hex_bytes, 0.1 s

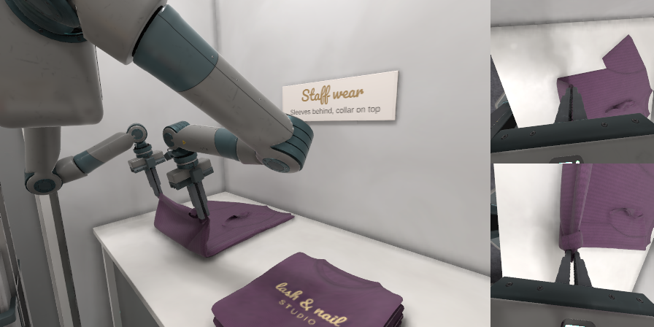R -144 300 775, 18 97 15, 73 -24 64, 8. L -374 302 1032, 17 97 15, 73 -23 64, 4. Base. Camera 454, -1 18 98, 100 4 0

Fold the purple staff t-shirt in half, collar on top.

8008B87D67C67FF7FEEFF8038B67D47C37FF800FC9800800800
